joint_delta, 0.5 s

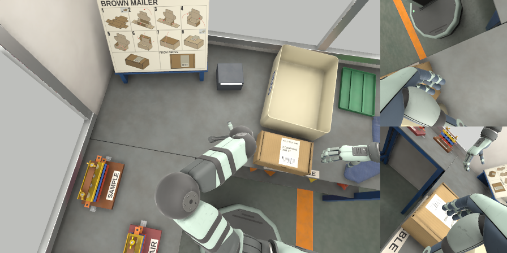R joints 108 45 81 100 58 -38 -108, 441 -107 993, -14 3 -99, 0 100 3, 80, tips 12 -7 104, 18 85 106, 3 85 105, -11 86 102. L joints 160 42 22 126 41 -18 -165, 454 281 1009, 71 26 -65, 45 54 71, 76, tips 12 5 105, 18 -83 105, 3 -84 105, -11 -83 102. Torso joints 710. Base. Camera 162 370 1827, 32 9 -94, 25 -97 0

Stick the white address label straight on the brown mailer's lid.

R500499500500500500500499t500501500i500499500m500499500r500500500 L522542469472507466514499t500500500i500500500m500500500r500500500 B500500500
